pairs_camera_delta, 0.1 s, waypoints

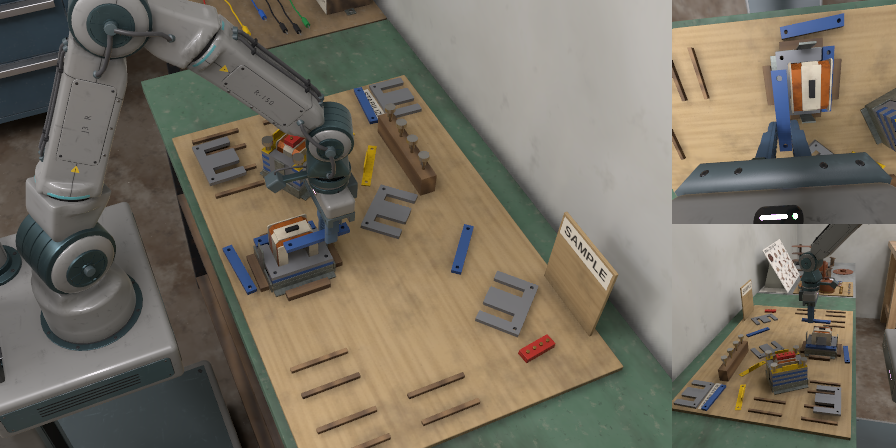R -14 11 1331, -1 66 75, -38 -70 60, 18. Base. Camera 1138, -1 -66 -76

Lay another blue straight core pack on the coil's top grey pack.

position x=+1 y=+16 z=+19 rotation rx=-1.6 ry=-3.0 rz=+2.6 grip=-18 | base forward=+0 left=+0 turn_left=+0.0
